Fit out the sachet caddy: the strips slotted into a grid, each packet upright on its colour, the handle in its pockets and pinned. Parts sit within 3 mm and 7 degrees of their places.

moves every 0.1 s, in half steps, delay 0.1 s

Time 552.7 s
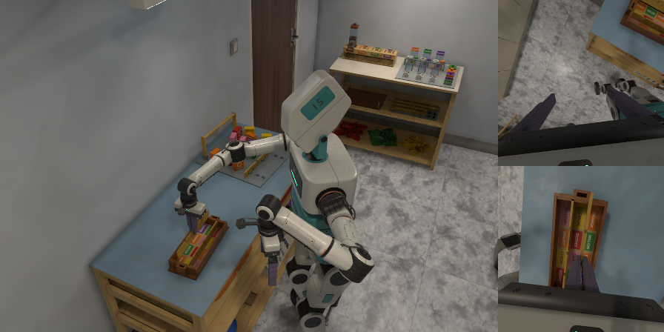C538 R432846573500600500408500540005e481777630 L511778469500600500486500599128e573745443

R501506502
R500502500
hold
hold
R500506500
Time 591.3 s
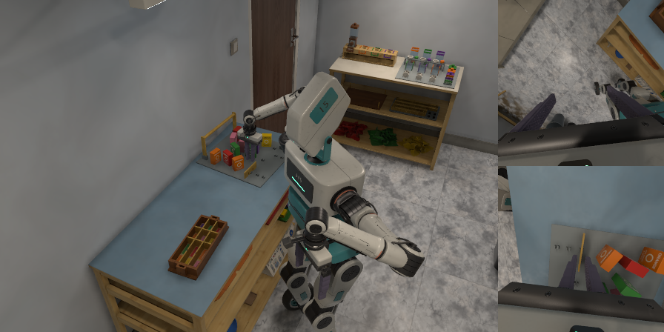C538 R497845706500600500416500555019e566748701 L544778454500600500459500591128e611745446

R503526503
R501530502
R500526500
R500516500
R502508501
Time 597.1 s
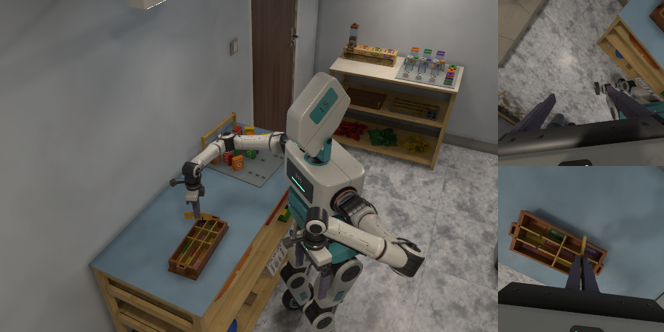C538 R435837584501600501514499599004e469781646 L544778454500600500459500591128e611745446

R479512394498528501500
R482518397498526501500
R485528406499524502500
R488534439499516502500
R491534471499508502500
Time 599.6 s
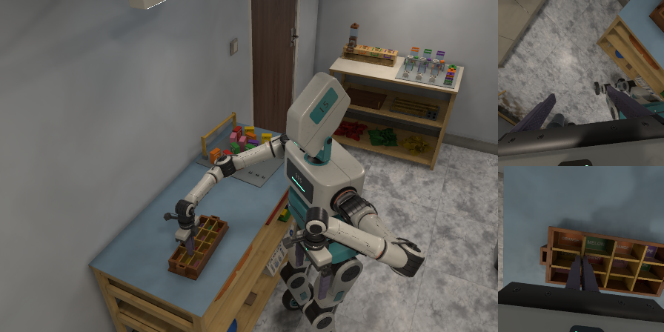C538 R430859555500600500539500592004e469789619 L544778454500600500459500591128e611745446

R500512500
R500506500
hold
hold
R500502500500500500511
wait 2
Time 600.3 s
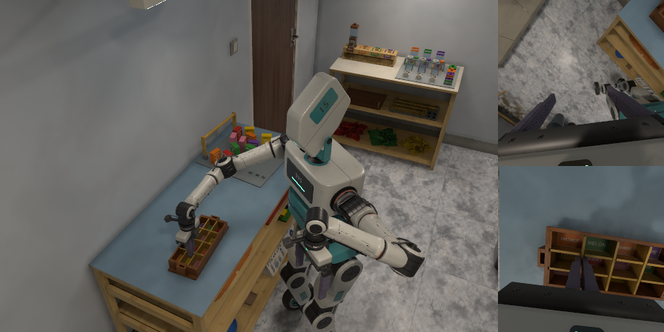C538 R430862555500600500539500592004e470790619 L544778454500600500459500591128e611745446

hold
hold
hold
R500486500
R500464500
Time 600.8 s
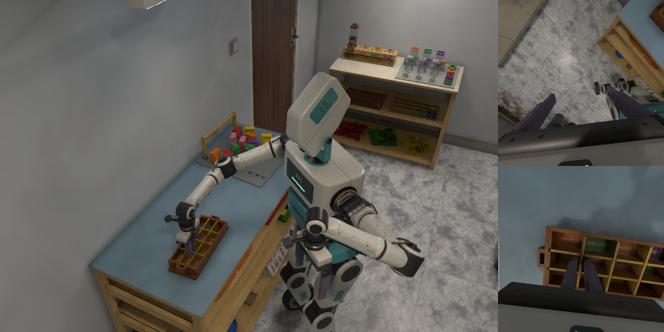C538 R430862555500600500539500592015e470790619 L544778454500600500459500591128e611745446

R499442504
R501424510500502500500
R507420529499504498529
R509424558499504498500
R514442581500506500500
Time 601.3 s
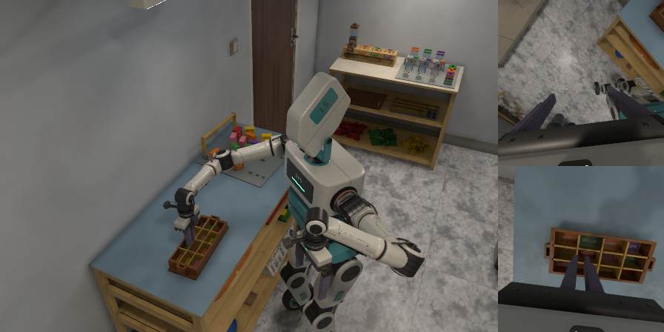C538 R431842562500600500541500591015e467782628 L544779454500600500459500591128e611745446

R516462595502508499500
R518482603501508498500
R517490606499508498500
R517494608501510498500
R519494607501510498500
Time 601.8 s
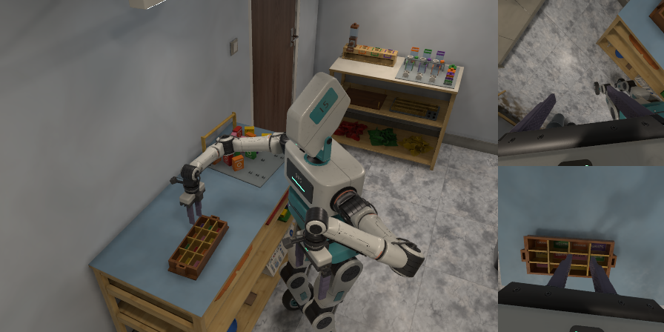C538 R435836587499600500548501588044e470781650 L544779454500600500459500591128e611745446

R519494607501508498500
R519494607502508499500
R519496607500510500500
R519498607499510498500
R519496605501508498500
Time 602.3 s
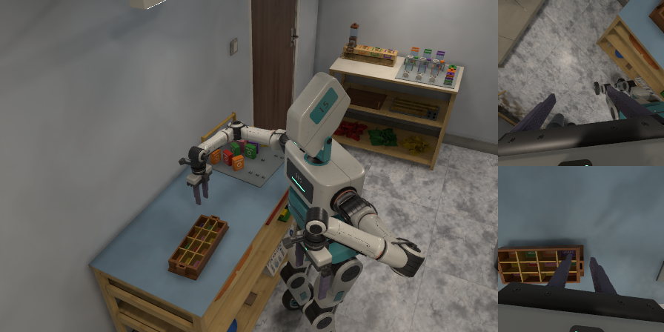C538 R440834616499600500556501583044e482778675 L544778454500600500459500591128e611745446

R520498604502508499500
R521498606500508500500
R521498606500508500500
R523500606501510498500
R522502604501510498500
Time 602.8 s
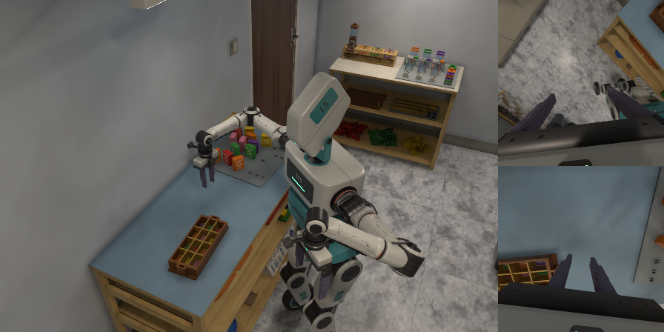C538 R446834649500600500563500578044e504767696 L544778454500600500459500591128e611745446

R523502606500508500500
R525504605500508500500
R525504605500510500500
R525504605502510499500e556472515
R523504606502508499500e549480511
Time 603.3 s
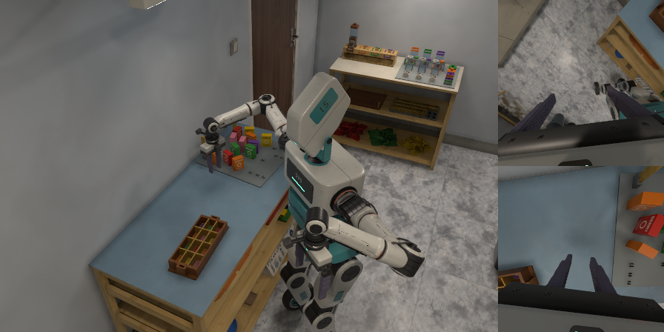C538 R452834675500600500569500573044e520758703 L544778454500600500459500591128e611745446

R524506603500508500500e544484508
R527506605500508500500
R527506605500508500500
R527508605502510499500
R526510603502510499500
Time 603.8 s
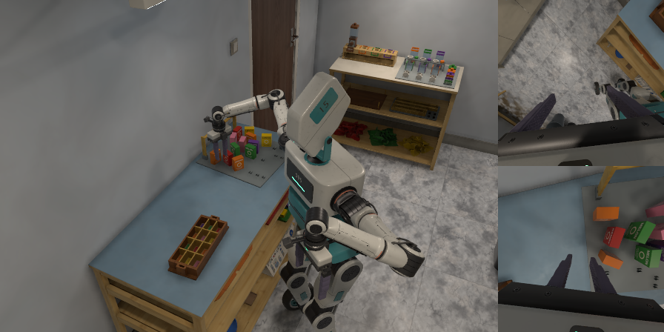C538 R459836704500600499574500567044e532753705 L544778454500600500459500591128e611745446

R526512603500508500500
R525516599501508502500
R519520578502506501500
R511526545502504499500
R503524516e494514502
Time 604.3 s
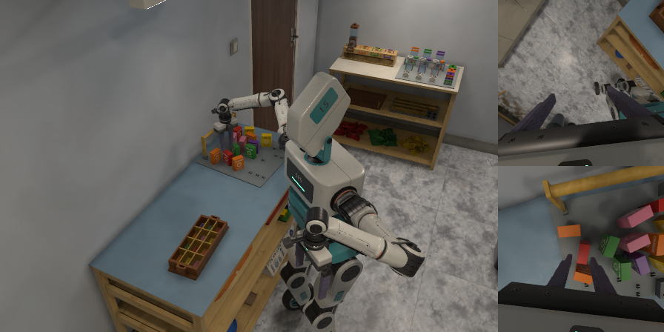C538 R465840728500600499579501561044e534753705 L544778454500600500459500591128e611745446

R499516504
hold
hold
R499500498
hold
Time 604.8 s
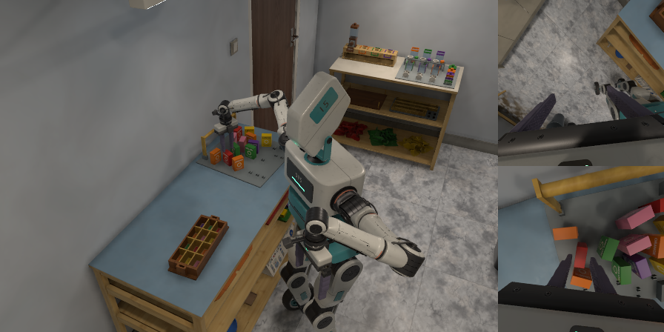C538 R465844729500600500579500561044e533755705 L544779454500600500459500591128e611745446

hold
R500510500
R499524498500502500497
R499534496
R499540498
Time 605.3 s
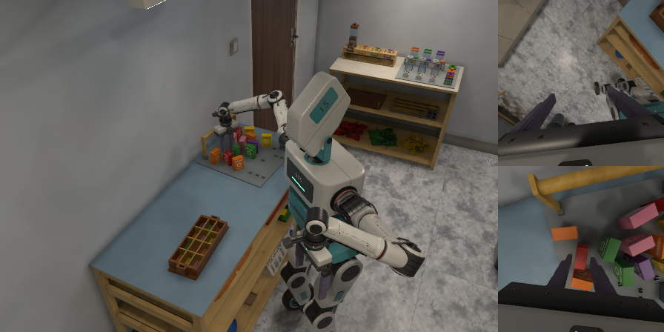C538 R465847729500600500580500560044e532755705 L544779454500600500459500591128e611745446

R500536500
R500526500
R500514500500500500497
hold
R502500499500500500497
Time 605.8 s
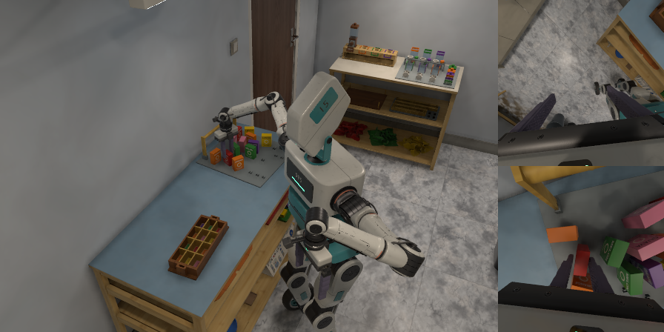C538 R465854729500600500580500560038e530757705 L544778454500600500459500591128e611745446

hold
R500500500500500500497
hold
R500500500500500500497
hold
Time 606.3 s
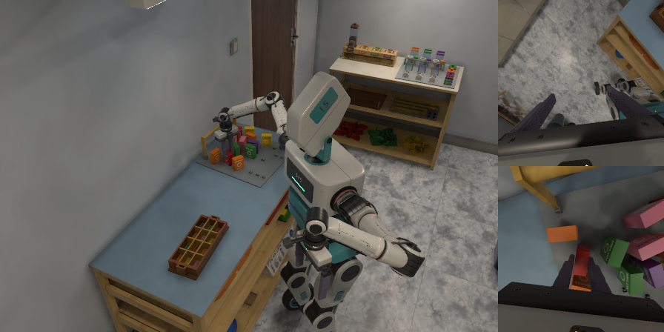C538 R465854729500600500580500560030e530757705 L544778454500600500459500591128e611745446

R500500500500500500497
hold
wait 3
R500482500
R500460500
R499432498
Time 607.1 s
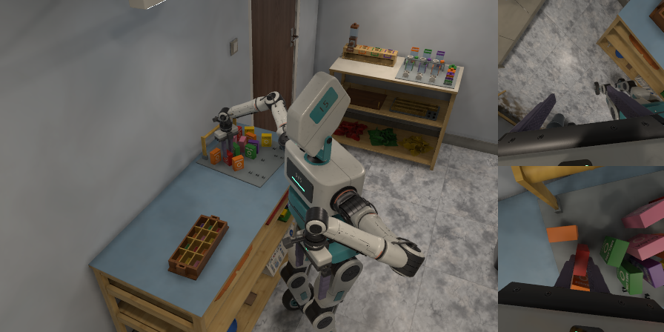C538 R465853729500600500580500560029e530756705 L544778454500600500459500591128e611745446

R497410490500496500500
R494404473500490500500e527488500
R488410451500482500500e521492500
R481432428500474500500
R476456411499468498500
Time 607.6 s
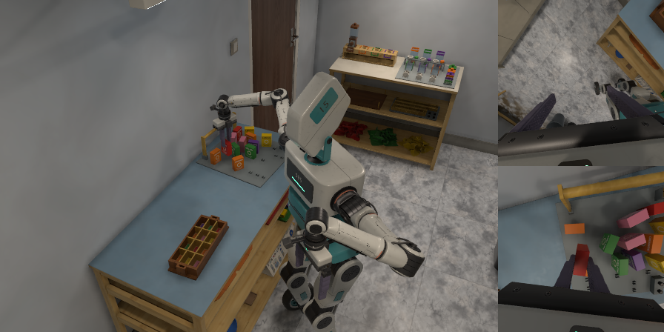C538 R464830723500600500575500566029e536752705 L544779454500600500459500591128e611745446

R475476401499464498500
R474488397500462500500
R474494397498464501500
R474494399498464499500
R474494399498462499500
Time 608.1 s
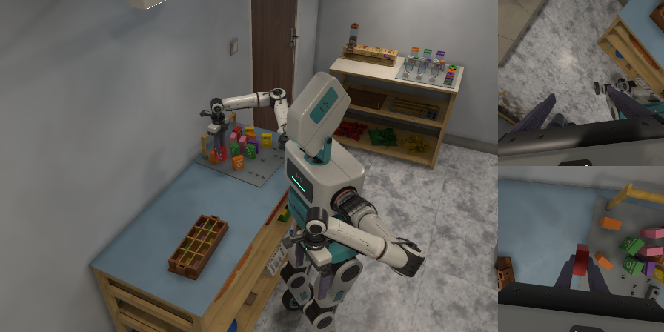C538 R457823697500600501549499587029e532752705 L544778454500600500459500591128e611745446

R474494397498462501500
R474496399498464501500
R476496399500464500500
R478498398500464500500
R478498398500464500500
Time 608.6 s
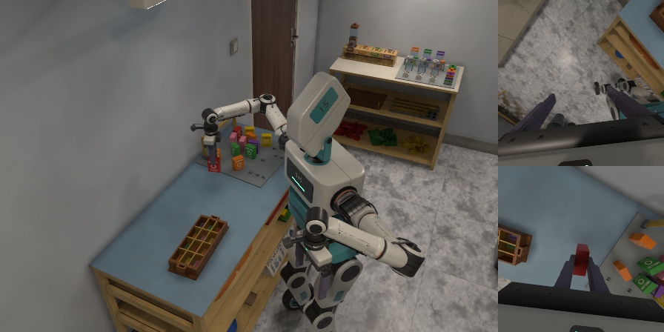C538 R450821669500600500515499599029e517759702 L544778454500600500459500591128e611745446

R479498400498464501500
R478498398498462499500
R480500397499462498500
R480502397500464500500e427534444
R481502399499464502500e432524439
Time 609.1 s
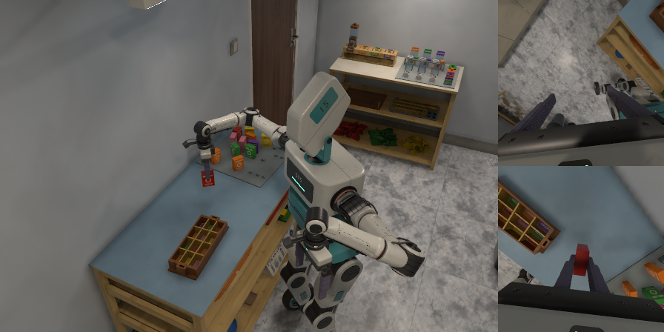C538 R444821637501600500477500597029e493772688 L544778454500600500459500591128e611745446

R483502399498464501500e434522432
R485504398500464500500e440520430
R484506396500462500500e443502427
R484506396498462501500e450490429
R484504396498464501500e456488428
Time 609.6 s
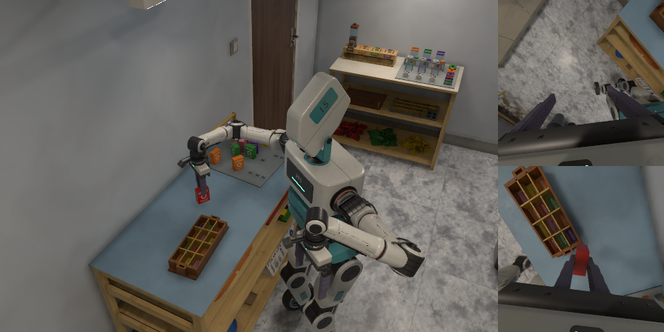C538 R440822612501600501447500585029e479776672 L544778454500600500459500591128e611745446

R486506398498464501500e460496420
R486508398500464500500e464500415
R486508398500464500500e468484413
R486508396498464501500e474480414
R485510400499464502500
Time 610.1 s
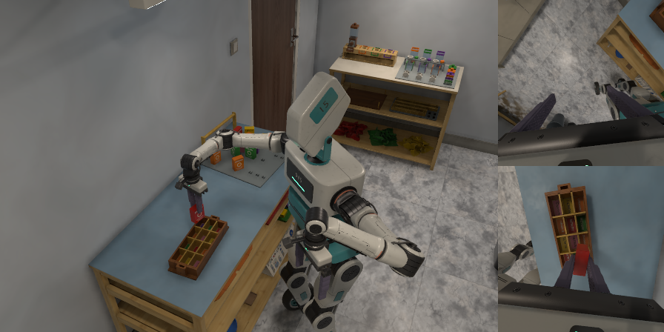C538 R437824584501600501421500562029e468773649 L544779454500600500459500591128e611745446

R487518408499466502500
R491524436498476501500
R496524466498488501500
R497520488
R499514498
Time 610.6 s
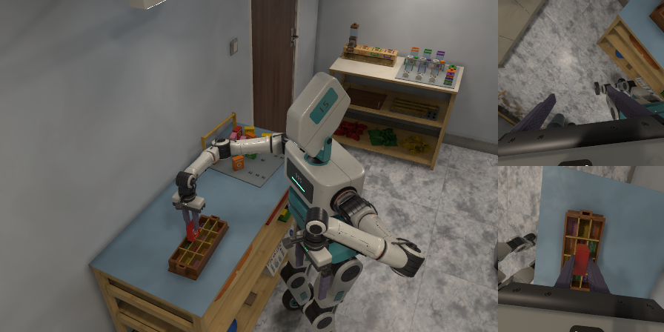C538 R434830563501600501408500539029e466773630 L544778454500600500459500591128e611745446

R501510502
R501506502
hold
hold
hold
R500510500
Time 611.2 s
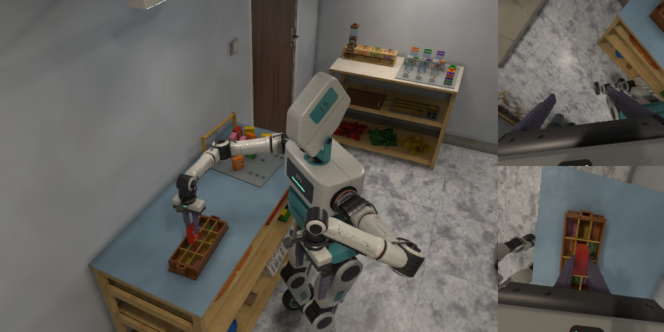C538 R434832563500600500408500540029e466774630 L544778454500600500459500591128e611745446

R500522500
R500534500
R500542500
R501550502
R500554500
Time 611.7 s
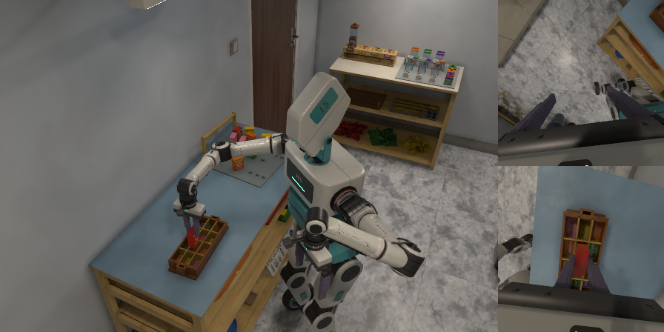C538 R434839563500600501408500540029e466777631 L544778454500600500459500591128e611745446

R500552500
R500544500
R500534500
R500524500500500500506
R500516500
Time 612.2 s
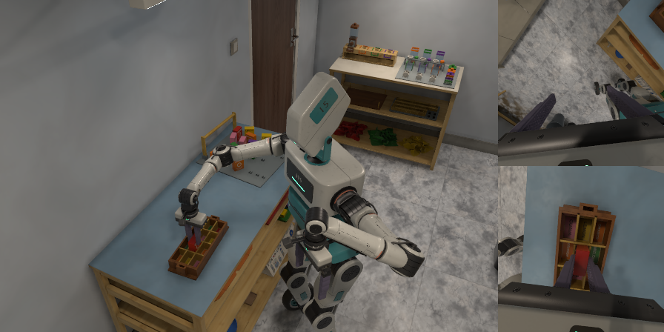C538 R434852563500600500408500540029e467783630 L544778454500600500459500591128e611745446

R500510500
hold
hold
hold
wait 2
R500474500
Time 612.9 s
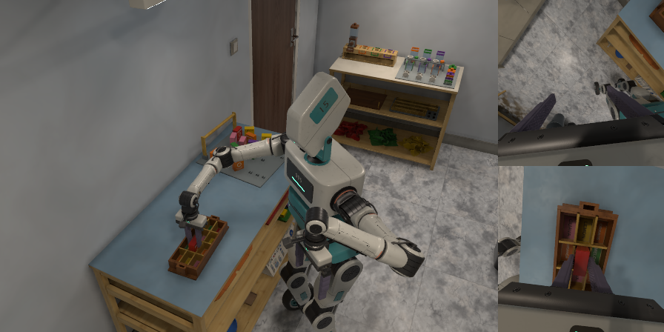C538 R434854563500600501408500540035e467784630 L544778454500600500459500591128e611745446

R501448504
R502434520500502500500
R507436544500506500509
R509450572500510500500
R511468595500512500500
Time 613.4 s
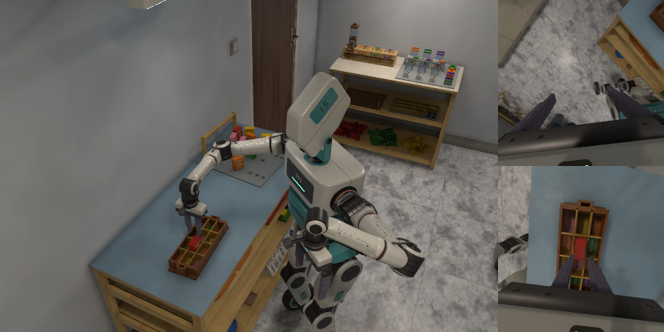C538 R435840570500600500409500542035e467778636 L544779454500600500459500591128e611745446

R514482604499512498500
R515490608501512498500
R515492608501512498500
R517492606500514500500
R519494605500514500500
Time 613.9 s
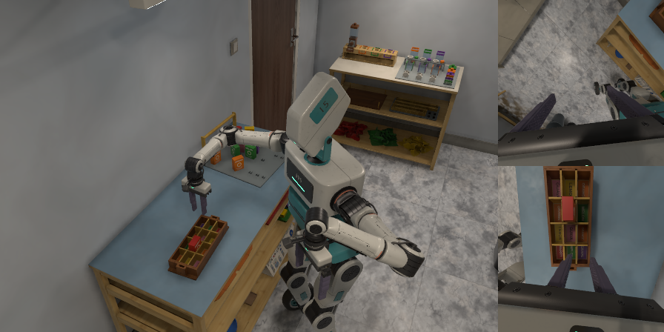C538 R438835599500600500415500553044e473776662 L544779454500600500459500591128e611745446

R519494605501512498500
R521496606501512498500
R523496606502512499500
R525496605502512499500
R529498604499514498500
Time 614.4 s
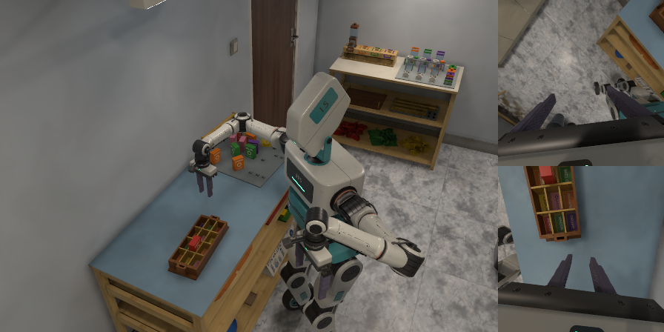C538 R445834631500600500423500564044e493771688 L544778454500600500459500591128e611745446

R531500604500514500500
R533502603500512500500
R534502602502512499500
R536502602501512498500
R538502601499512498500
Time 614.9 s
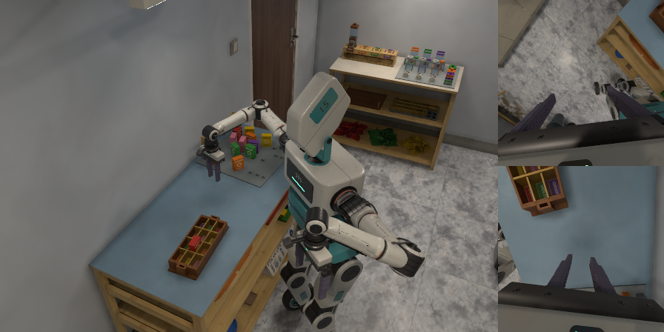C538 R453834657500600500430500572044e511764700 L544778454500600500459500591128e611745446

R540504601500512500500e582476522
R542506598500514500500
R543508598500514500500
R546508599502512499500
R547508597502512499500
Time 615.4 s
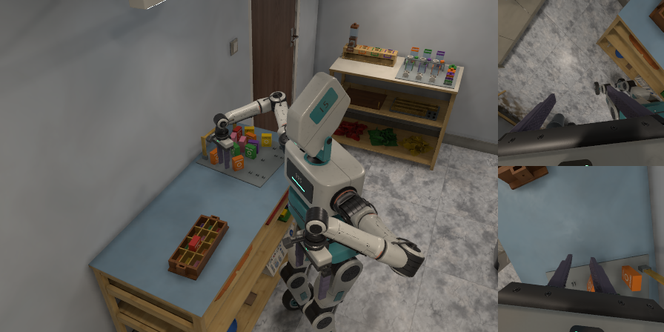C538 R465836687500600500441500580044e537755706 L544778454500600500459500591128e611745446

R547508597500512500500e558490499
R547510597500512500500e554496499
R544512593502512499500e543498498
R541518584502510499500
R527524557500506500500
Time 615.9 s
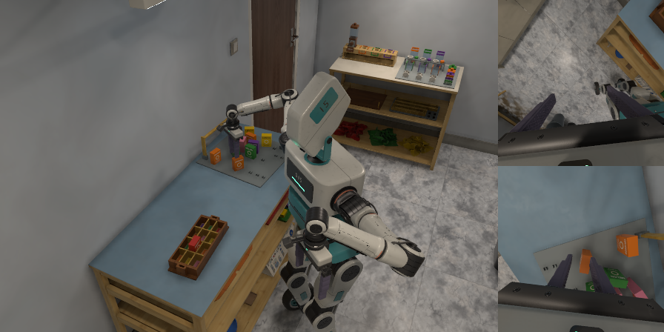C538 R477838711500600500449500586044e549753705 L544778454500600500459500591128e611745446

R512526528502504499500
R502520508502502499500
R500512500
R500504500
hold
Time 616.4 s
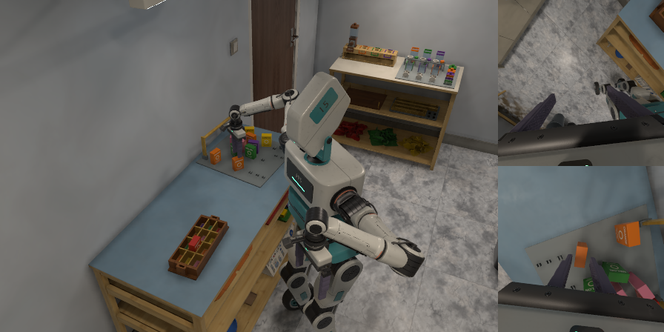C538 R479844716500600500451500587044e550754705 L544779454500600500459500591128e611745446

hold
hold
R500512500
R500524500500500500497
R500534500
R500538500
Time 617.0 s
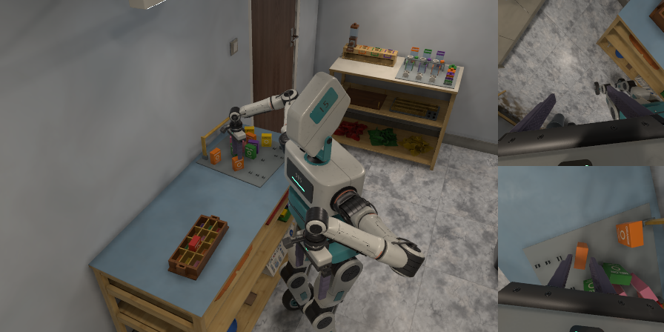C538 R479848716500600500451500587044e549754706 L544778454500600500459500591128e611745446

R502534499
R502526499500500500497
R500514500
R498504501500500500497
R500500500
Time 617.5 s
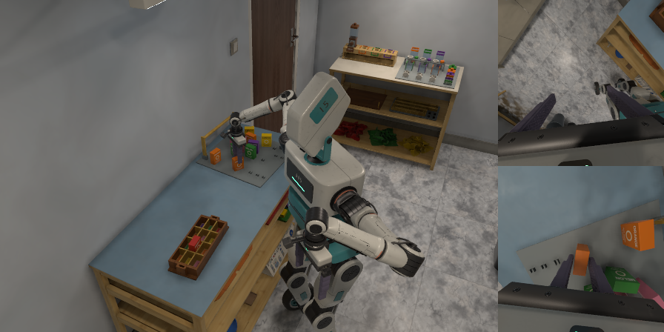C538 R479854716500600500451500587035e547755706 L544778454500600500459500591128e611745446

R500500500500500500497
hold
R500500500501500502497
hold
R502500499500500500497
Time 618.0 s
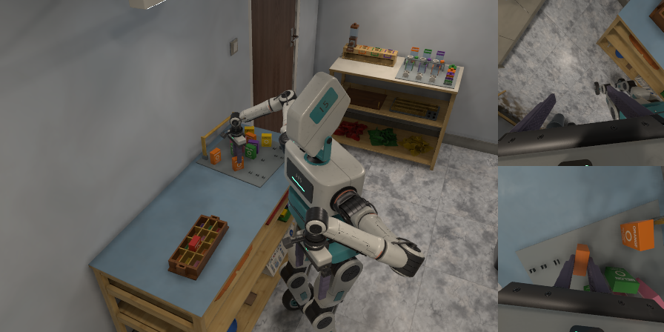C538 R479854716500600500451500587030e547755706 L544778454500600500459500591128e611745446

hold
hold
hold
R500484500
R500462500e512496499
R497432497e522496498
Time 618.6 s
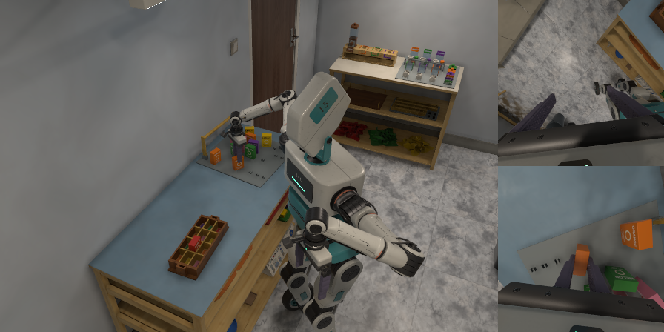C538 R480850716500600500451500587029e549755706 L544778454500600500459500591128e611745446

R495408491
R488402474500496500500
R479410456500494500500
R468434432499492498500
R458456414499490498500e459502504
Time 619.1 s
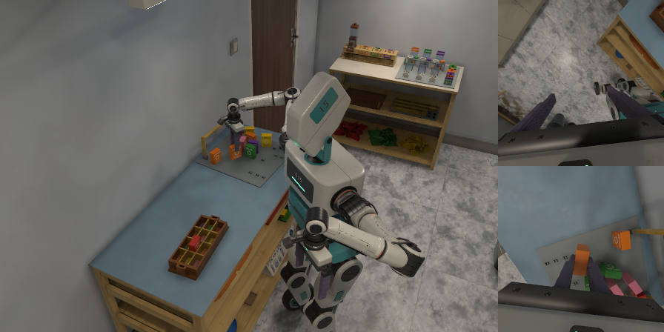C538 R475827707500600500448500585029e550751705 L544778454500600500459500591128e611745446

R453476405500488500500e449512505
R453488403500488500500e443516504
R454492401498488501500
R454492401498488501500
R456494400500488500500
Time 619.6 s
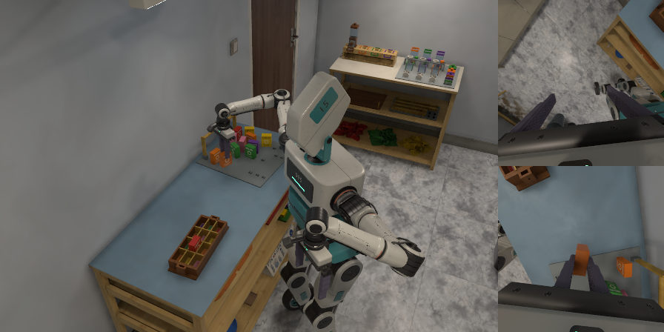C538 R463822680500600500439500579029e533755705 L544778454500600500459500591128e611745446

R455496398500488500500
R459496397498488501500
R464496398498488501500
R467496397498486501500
R469498396500486500500
